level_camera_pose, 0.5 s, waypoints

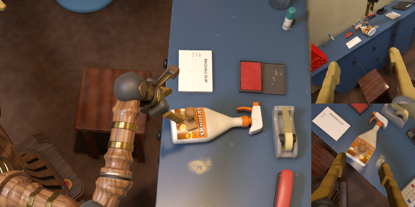R 21 1184 569, 46 86 21, 41 0 -91, 68. L -403 1087 874, 83 40 -39, -46 9 -89, 100. Camera 2201, -2 90 44, 100 2 0
R505796392546586521541500409068 L399772468583540461454509411100

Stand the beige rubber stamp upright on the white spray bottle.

done
